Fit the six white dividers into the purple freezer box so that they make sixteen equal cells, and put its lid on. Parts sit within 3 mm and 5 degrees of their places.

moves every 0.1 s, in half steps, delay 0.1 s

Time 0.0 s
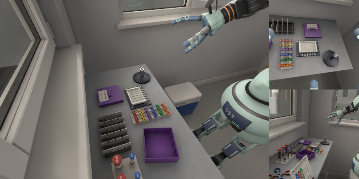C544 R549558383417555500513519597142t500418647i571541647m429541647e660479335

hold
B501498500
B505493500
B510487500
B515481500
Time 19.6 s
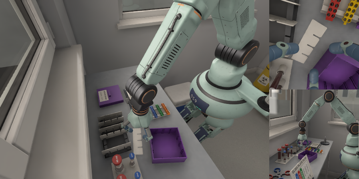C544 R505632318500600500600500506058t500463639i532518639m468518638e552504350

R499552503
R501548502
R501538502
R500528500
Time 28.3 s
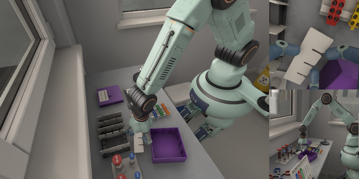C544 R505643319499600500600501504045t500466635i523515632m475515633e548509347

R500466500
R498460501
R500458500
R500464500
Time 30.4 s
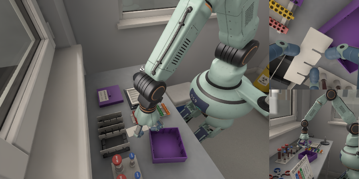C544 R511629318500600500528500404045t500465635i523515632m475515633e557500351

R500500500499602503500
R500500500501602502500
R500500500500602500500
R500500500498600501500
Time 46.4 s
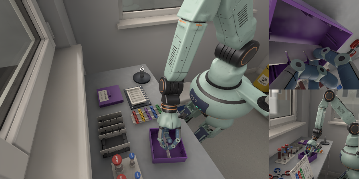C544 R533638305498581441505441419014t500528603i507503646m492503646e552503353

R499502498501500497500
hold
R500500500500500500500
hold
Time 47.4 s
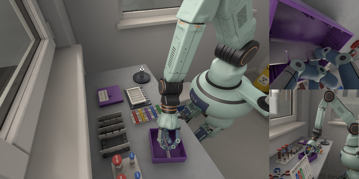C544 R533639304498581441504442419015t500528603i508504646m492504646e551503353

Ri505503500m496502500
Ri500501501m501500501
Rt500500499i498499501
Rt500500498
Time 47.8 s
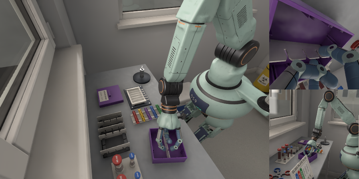C544 R533639304498581441504442419027t500528603i516509646m484508646e551503353

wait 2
Rt500500501
R500496500
R501478502498504501500
R501460502496510502500t500500501
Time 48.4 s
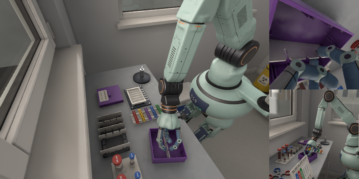C544 R533639304498581441504442419024t500528601i513508646m486508647e551503353

R495452503501514497500
R485454505507518492500
R469466509511522490500
R456480510514526491500
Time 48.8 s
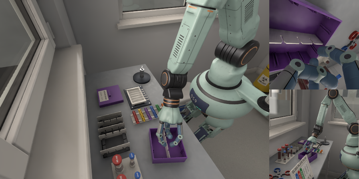C544 R532630305494581442497442419024t500529602i513508646m486508647e559496357

R449492514516530492500
R447496515514532493500
R447498515513532496500
R449500514514532497500
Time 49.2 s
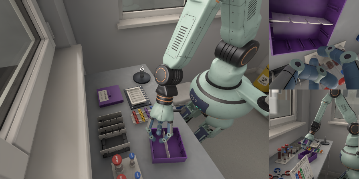C544 R521626308488588453473452417024t500528603i513508646m486508647e562493358

R449500514512534501500
R449500514510536502500
R449500514509536505500
R449500514505536506500
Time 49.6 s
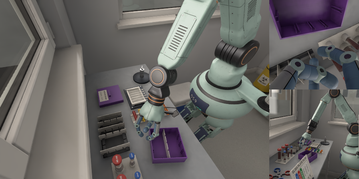C544 R510626311479591464455458421024t500529602i513508646m486508647e561494357

R450500516502536508500
R448500516500536509500
R449500514498534510500
R449500514496534511500
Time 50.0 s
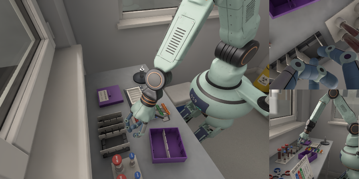C544 R499626315466590474437458435024t500528603i513508646m486508647e559496356

R449500514495532512500
R449502514491530513500
R449502514486530513500
R455506513486530511500
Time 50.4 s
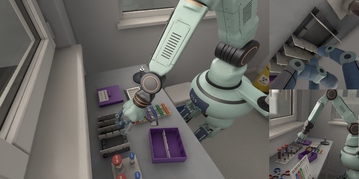C544 R487626318454587481426451453024t500529602i513508646m486508647e556499355

R467516510488524508500
R480526505491516504500
R490520503495510503500
hold
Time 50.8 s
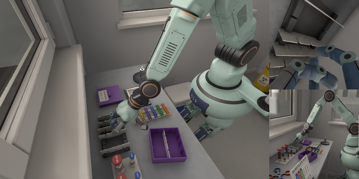C544 R477629321444581482423442474024t500529602i513508646m486508647e551503354

hold
hold
R486516494500498500500
R470532488
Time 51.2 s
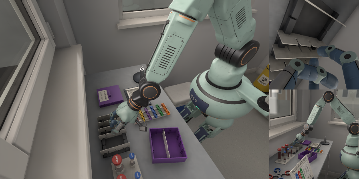C544 R477630321444581483423441476024t500529603i513508646m486508647e550504353

R473538491
R488532495
R499518498
hold
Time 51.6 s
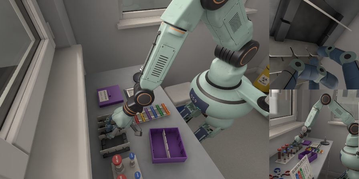C544 R472637319444581482423441476024t500529602i513508646m486508647e545511351

R500500500
hold
Ri493496500m507496500
hold
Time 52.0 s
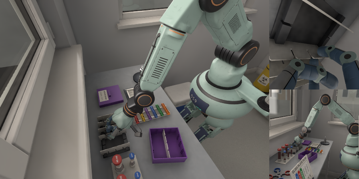C544 R472638319444581482423441476024t500528603i513508646m486508647e544511351

hold
hold
Rm502499499
Ri498499499m503499498
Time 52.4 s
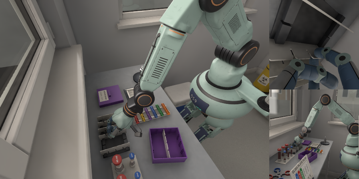C544 R472638319444581482423441476015t500529603i508504647m492504647e544511351

Rt500500499i497499499m504499497
Rt500500498i496499499m505499497
Ri495500499
Rm506500498
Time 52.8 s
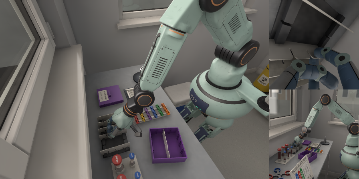C544 R472638319444581482423441476014t500528602i508504647m493504646e544511351

hold
hold
R500474500
R500448500500498500500
R502432499501492506500
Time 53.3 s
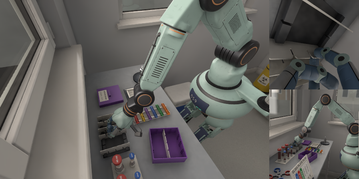C544 R473638319444581482423441476014t500528601i507504647m493504647e546510351

R507430501501486511500
R519436502504478513500
R530444503507472514500
R545460500507470510500
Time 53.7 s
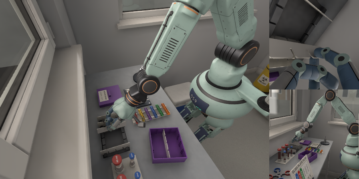C544 R474622319441578478429437469014t500528601i507504647m493504647e554500356

R555472500505468506500
R563486501506466504500
R565494502505466502500
R570498502504466500500
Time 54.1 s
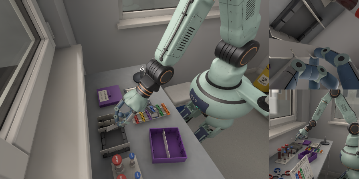C544 R486614319442574467445434449014t500528601i507504647m493504647e562493361

R570500502504466498500
R569500500503464496500
R567502501504466494500
R569500500503466492500
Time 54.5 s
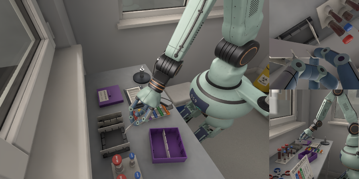C544 R502614318453576455460436434014t500528601i507504647m493504647e567489364

R569500500503466492500
R566502499503466492500
R566502499503466492500
R564500500503466492500
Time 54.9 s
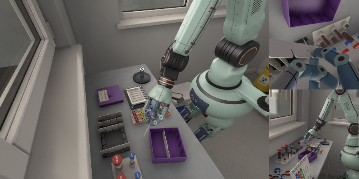C544 R517614318470579447475439425014t500528601i507504647m493504647e572486367

R564500500505464491500
R562500499505464493500
R559502498507466492500
R546510498507470492500
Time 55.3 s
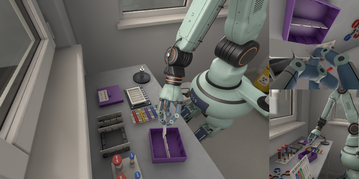C544 R530614318486582444490442419014t500528601i507504647m493504647e575484369

R530516499507476492500
R515514499504486494500
hold
R500500500
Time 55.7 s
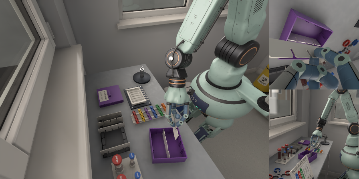C544 R540616318502585447504447415014t500528601i507504647m493504647e574485368

hold
hold
R500500500
R500506491502498499500
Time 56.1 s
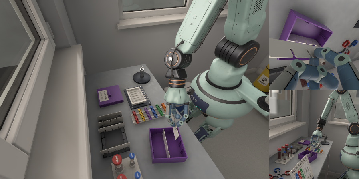C544 R540616318502585447504447415014t500528601i507504647m493504647e574485368

R501516475503498496500
R502526463502498495500
R503532456502498495500
R502530459502498495500
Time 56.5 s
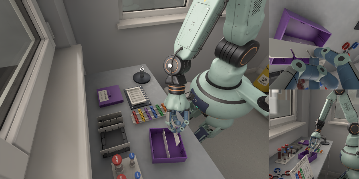C544 R541620313505585448504448415014t500528601i507504647m493504647e570488364

R502522468503498496500
R501514479
R500506491499500498500
hold
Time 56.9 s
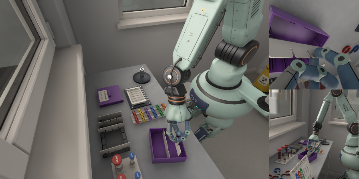C544 R541625306508586450504449414014t500528601i507504647m493504647e565491358

hold
hold
R502506499
R501510497499500503500
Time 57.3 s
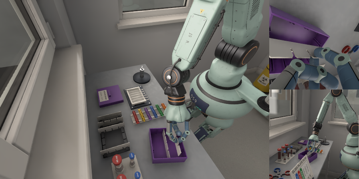C544 R541625306509586449503449414014t500528601i507504647m493504647e565492358

R499510498496500502500
R500506500496500500500
R502506504493500499500
R502510504490500498500
